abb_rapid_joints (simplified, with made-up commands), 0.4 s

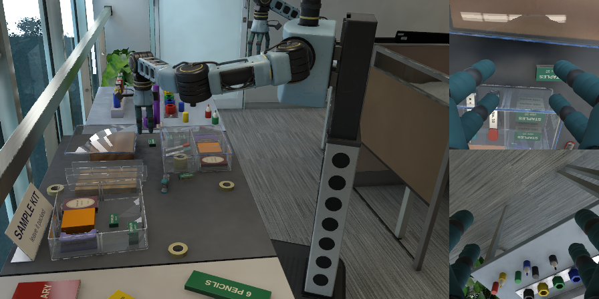R joints 118 107 -89 135 105 -115 -49, 271 -389 1061, 0 0 -100, 17 98 0, 90, tips 19 -53 131, 19 53 131, -19 53 131, -19 -53 131. L joints 77 31 -81 75 -101 90 -19, 554 162 890, -1 0 -100, 47 -89 -1, 51, tips 19 34 131, 19 -34 131, -19 -33 131, -19 33 131. Torso joints 682. Base. Camera -32 1424 1451, 21 -88 -42, -97 -25 4
T_ROB_R: MoveAbsJ [117.8,107.0,-88.7,135.2,105.0,-115.3,-48.5], v10, fine, tool0;
T_ROB_R: g_MoveTo 90.2;
T_ROB_R: Set_thumb [18.6,-53.1,131.1];
T_ROB_R: Set_index [18.6,53.4,131.0];
T_ROB_R: Set_middle [-18.6,53.4,131.2];
T_ROB_R: Set_ring [-18.6,-53.3,131.3];
T_ROB_L: MoveAbsJ [77.5,30.9,-81.4,75.3,-100.9,89.5,-18.5], v10, fine, tool0;
T_ROB_L: g_MoveTo 51.4;
T_ROB_L: Set_thumb [18.6,33.8,131.1];
T_ROB_L: Set_index [18.6,-33.7,131.2];
T_ROB_L: Set_middle [-18.6,-33.2,130.8];
T_ROB_L: Set_ring [-18.6,33.3,131.1];
Set_torso [682.4];
Set_base [0.0,0.0,0.0];

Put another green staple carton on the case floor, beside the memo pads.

T_ROB_R: MoveAbsJ [117.8,107.1,-88.7,135.3,105.1,-115.3,-48.5], v10, fine, tool0;
T_ROB_R: Set_thumb [18.6,-53.3,131.0];
T_ROB_R: Set_middle [-18.6,53.3,131.2];
T_ROB_R: Set_ring [-18.6,-54.0,131.2];
T_ROB_L: MoveAbsJ [75.8,22.2,-82.9,66.9,-102.9,86.2,-18.0], v150, fine, tool0;
T_ROB_L: g_MoveTo 50.9;
T_ROB_L: Set_thumb [18.6,34.2,130.9];
T_ROB_L: Set_index [18.6,-33.6,131.1];
T_ROB_L: Set_middle [-18.6,-33.3,130.7];
T_ROB_L: Set_ring [-18.6,33.6,131.1];
Set_base [0.1,0.1,0.0];
